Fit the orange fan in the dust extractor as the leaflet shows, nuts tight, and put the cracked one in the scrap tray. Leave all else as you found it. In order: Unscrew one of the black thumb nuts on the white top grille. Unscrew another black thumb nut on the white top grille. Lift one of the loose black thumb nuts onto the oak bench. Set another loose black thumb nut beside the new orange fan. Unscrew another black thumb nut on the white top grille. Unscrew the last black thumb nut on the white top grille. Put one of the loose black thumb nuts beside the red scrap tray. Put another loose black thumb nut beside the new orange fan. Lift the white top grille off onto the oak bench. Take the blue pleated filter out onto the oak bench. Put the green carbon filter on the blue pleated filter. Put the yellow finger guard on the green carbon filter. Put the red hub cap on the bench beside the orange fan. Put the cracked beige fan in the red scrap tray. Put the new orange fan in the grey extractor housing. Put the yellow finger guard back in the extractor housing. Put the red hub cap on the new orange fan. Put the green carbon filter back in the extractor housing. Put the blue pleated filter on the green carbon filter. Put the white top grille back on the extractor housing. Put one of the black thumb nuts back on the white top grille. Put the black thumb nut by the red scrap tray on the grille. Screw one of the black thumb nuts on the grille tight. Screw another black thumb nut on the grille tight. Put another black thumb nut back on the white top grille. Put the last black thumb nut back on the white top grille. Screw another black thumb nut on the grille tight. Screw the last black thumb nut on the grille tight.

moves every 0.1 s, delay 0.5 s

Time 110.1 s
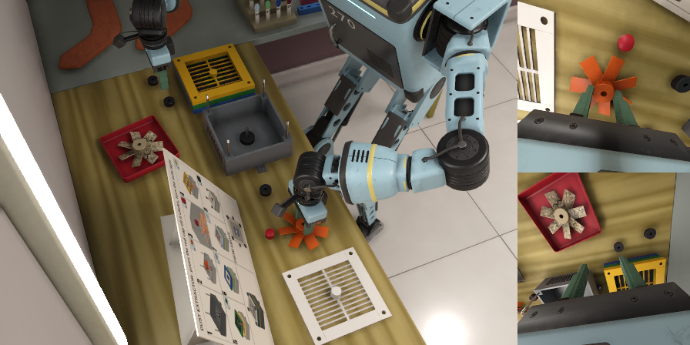C554 R444771527499600500463500593056e456721603 L536805431500600500462500592036e608725421

hold
hold
R500500500 L500490500e501491499
L500479500
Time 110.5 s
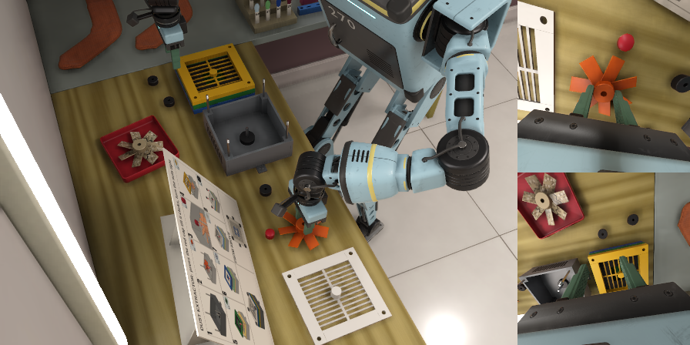C554 R451766540499600500463500593056e458719616 L536805431500600500462500592036e608725421

L499464501
L498454505
L493450513
L488454523500500499500e488478502
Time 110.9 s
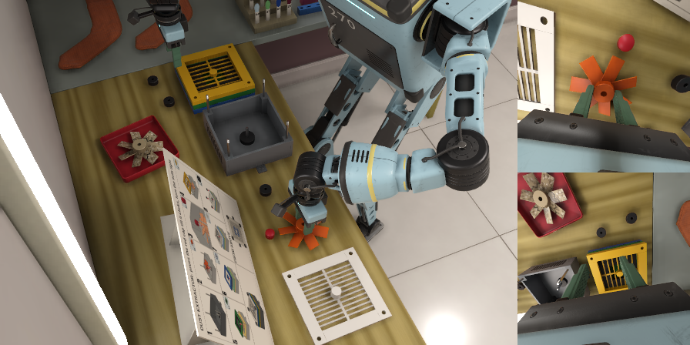C554 R451766540500600500463500593056e458720616 L536805431500600500462500592036e608724421

L482463534e477480505
L478472541e471485507
L476482546e464492510
L475489548e462495512
